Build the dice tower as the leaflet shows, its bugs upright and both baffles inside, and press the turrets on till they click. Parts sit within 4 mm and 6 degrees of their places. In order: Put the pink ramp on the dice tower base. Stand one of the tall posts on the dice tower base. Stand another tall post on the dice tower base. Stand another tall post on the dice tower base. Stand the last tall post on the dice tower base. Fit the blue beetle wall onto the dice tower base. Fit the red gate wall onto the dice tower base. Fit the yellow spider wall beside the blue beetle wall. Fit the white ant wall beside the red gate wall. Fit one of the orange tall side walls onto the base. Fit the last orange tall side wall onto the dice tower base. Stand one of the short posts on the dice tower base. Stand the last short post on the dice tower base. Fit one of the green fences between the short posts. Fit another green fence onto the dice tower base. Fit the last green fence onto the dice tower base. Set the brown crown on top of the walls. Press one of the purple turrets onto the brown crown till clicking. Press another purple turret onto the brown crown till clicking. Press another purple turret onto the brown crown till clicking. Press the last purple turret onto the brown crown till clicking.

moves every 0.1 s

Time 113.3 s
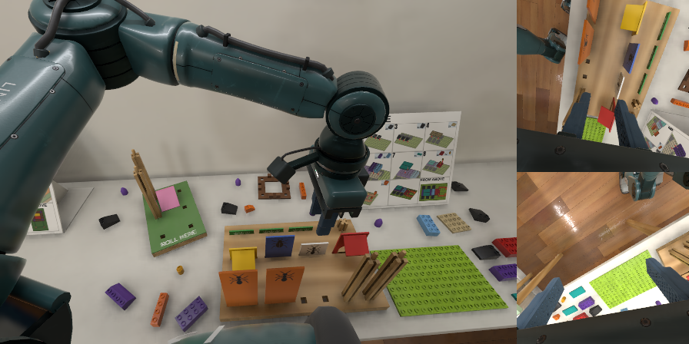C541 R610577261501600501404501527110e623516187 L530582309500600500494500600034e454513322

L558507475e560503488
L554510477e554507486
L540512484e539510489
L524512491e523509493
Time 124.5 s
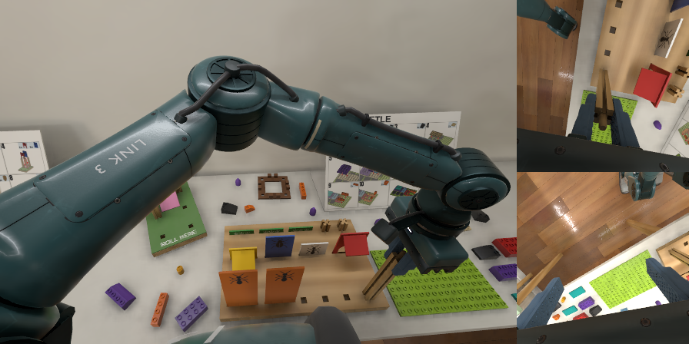C541 R610578261501600501404500527110e623516187 L563601300501600500494500600020e491528311

hold
hold
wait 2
L500490500
L498479501
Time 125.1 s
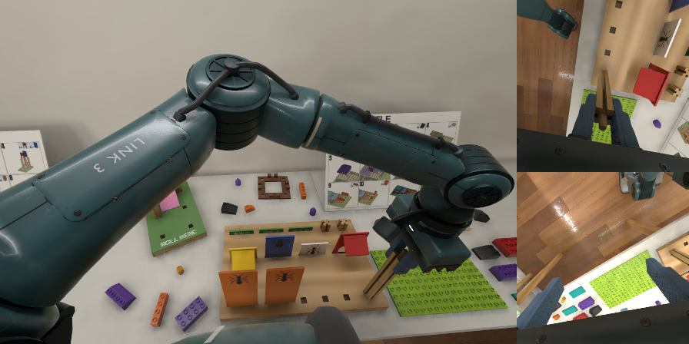C541 R610578261501600501404500527110e623516187 L563598300501600500494500600020e491527311

L488465507500499500500
L475457514500498500500e472473511
L461457521500497500500e458472516
L452463525499496500500e450476517
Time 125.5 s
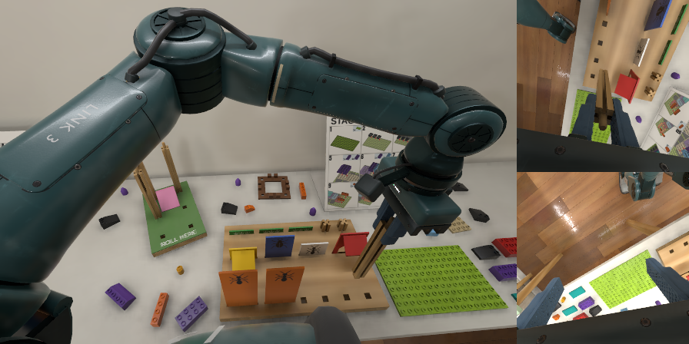C541 R610578261501600501404500527110e623517187 L551582306501600500491500600020e480518315

L447468528499495500500e445480515
L445472530500494501500e444484511
L444475530500494501500e443488508
L443478531500493501500e443491504
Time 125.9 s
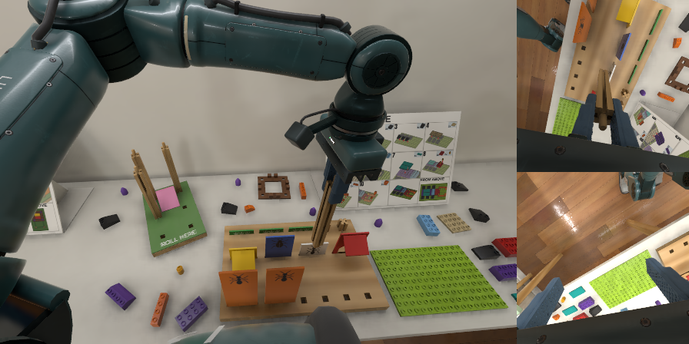C541 R610578261501600501404500527110e623517187 L529571319501600500483500599020e456511320

L442482531500493500500e442495501
L441486532500493501500e443499497
L441491532499493501500e446502494
L440496532499493501500e447506492
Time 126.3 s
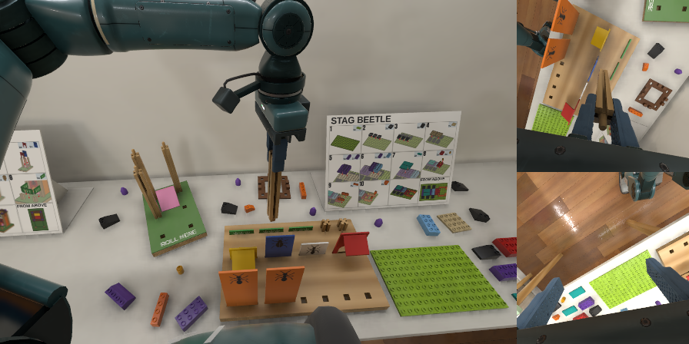C541 R610577261501600501404500527110e623516187 L504565332501600500473500596020e433510320

L440501532500493500500e450509490
L440505532500493500500e453512488
L441510532500493501500e458514487
L442514532500493501500e462516487
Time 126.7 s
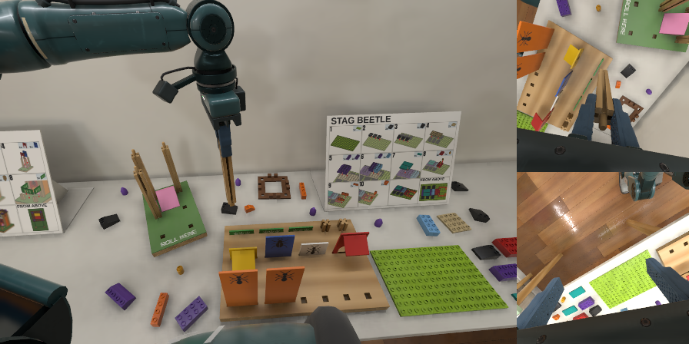C541 R610577261501600501404500527110e623517187 L480568345501600500463500593020e413515315

L443519531501494501500e467517487
L443522531501495500500e470517486
L445525530500496500500e475516487
L447528529500496500500
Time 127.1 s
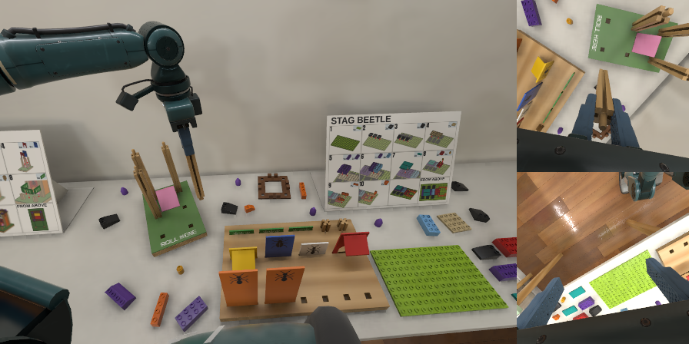C541 R610577261501600501404500527110e623517187 L456577358501600500457500590020e400522309

L451534527
L458538522
L472535514
L487526507
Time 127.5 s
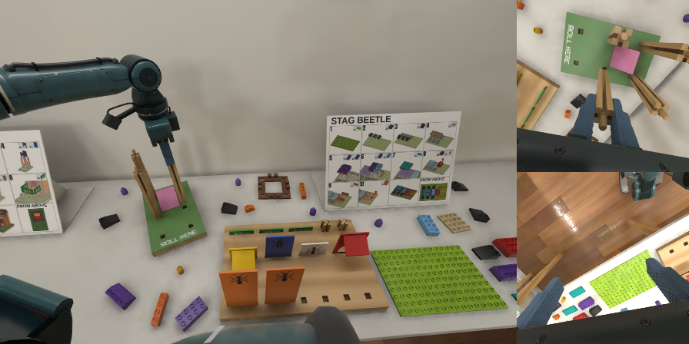C541 R610577261501600501404500527110e623516187 L442592366501600500455500590020e395529307

L497513503
L500504501
hold
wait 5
L501499500
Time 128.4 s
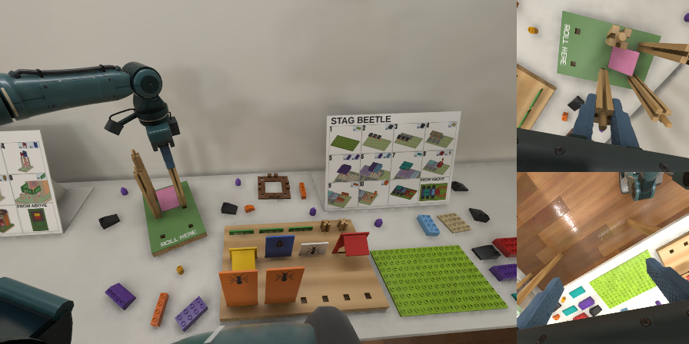C541 R610577261501600501404500527110e623517187 L441594367501600501455500590020e395530307

hold
hold
hold
L500504500
L500507500
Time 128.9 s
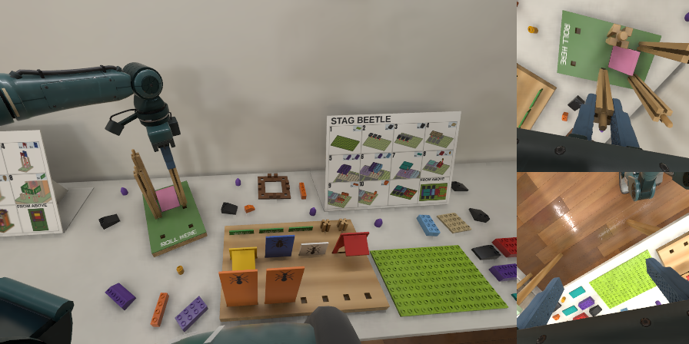C541 R610577261501600501404500527110e623517187 L441595367501600501455500590020e395531307

L499510500
L500510500
L500507500
hold
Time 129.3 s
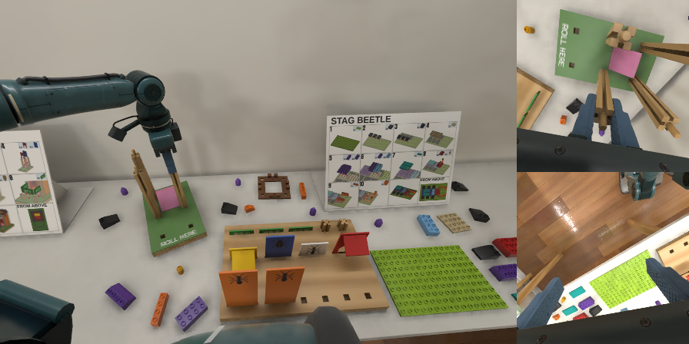C541 R610577261501600501404500527110e623517187 L441598367501600501455500590020e395532307

hold
hold
L501504500
L501508500500500500514e502500502
Le502499502
